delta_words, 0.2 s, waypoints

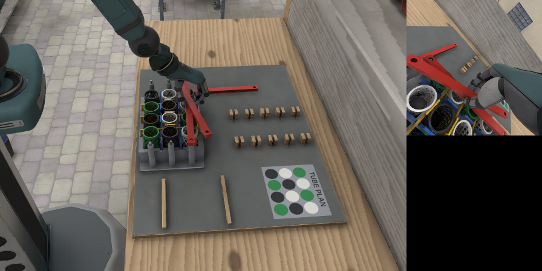R -25 708 833, 0 100 -4, 99 0 17, 17, tips 15 30 125, 24 62 126, 6 64 126. Base. Camera 843, 1 71 70, 100 -2 0

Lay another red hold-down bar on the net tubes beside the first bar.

R tipaway 0 close 4t501507498i500497499m500497499 B500500500
